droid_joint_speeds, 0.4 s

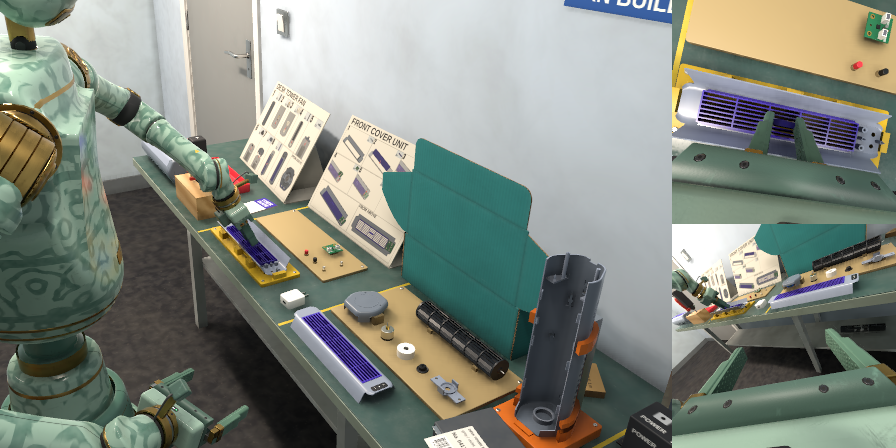R joints -33 33 2 102 -62 47 -116, 295 -255 74, 66 71 -25, 68 -71 -20, 110. L joints 36 61 -69 105 47 -68 -86, 431 359 42, 40 12 -91, 29 -96 0, 29. Torso joints 373. Base. Camera 279 -1115 814, 22 87 -44, 97 -24 2

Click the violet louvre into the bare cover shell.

[0.00, 0.00, 0.00, 0.00, 0.00, 0.00, 0.00, 0.00, -0.01, -0.01, 0.00, -0.03, -0.01, 0.02, -0.01, 1.00, 0.000, 0.000, 0.000, 0.000]
